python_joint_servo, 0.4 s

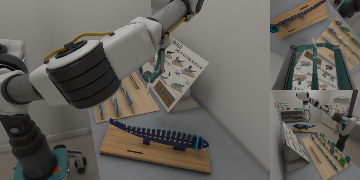R joints 134 42 -106 79 -64 103 117, 577 -201 1075, -5 4 -100, -16 99 4, 1, tips 0 -5 199, 9 5 199, -4 2 199. Torso joints 223. Base. Camera 322 -708 1429, 29 76 -59, 95 -32 5
arm.servo_j([2.342, 0.731, -1.857, 1.371, -1.110, 1.803, 2.043])
arm.gripper.move(0.001)
arm.move_thumb(0.000, -0.005, 0.199)
arm.move_index(0.009, 0.005, 0.199)
arm.move_middle(-0.004, 0.002, 0.199)
torso.move(0.223)
base.move(0.000, 0.000, 0.000)

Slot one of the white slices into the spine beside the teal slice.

arm.servo_j([2.321, 0.793, -1.897, 1.107, -1.214, 1.879, 1.800])
arm.gripper.move(0.005)
arm.move_thumb(0.000, 0.006, 0.194)
arm.move_index(-0.006, -0.004, 0.192)
arm.move_middle(0.011, -0.007, 0.191)
